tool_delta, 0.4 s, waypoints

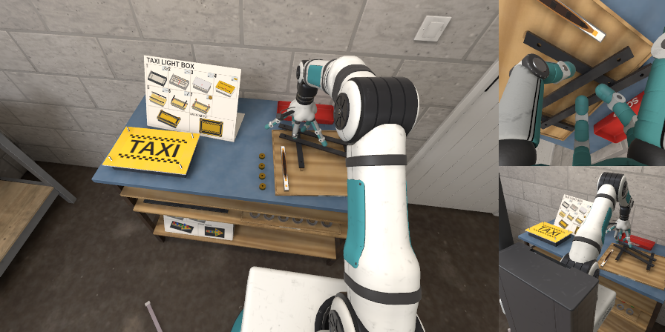R 187 671 669, 0 100 0, 39 0 92, 36, tips 0 -26 147, 113 -37 129, 15 21 147, -16 21 147, -111 -36 131. Base. Head 8 53. Camera 796, 0 80 60, 100 0 0

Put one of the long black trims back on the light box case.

R420541560500500501501t500500500i500500500m500500500r500500500l498499498 B500500500 E500500
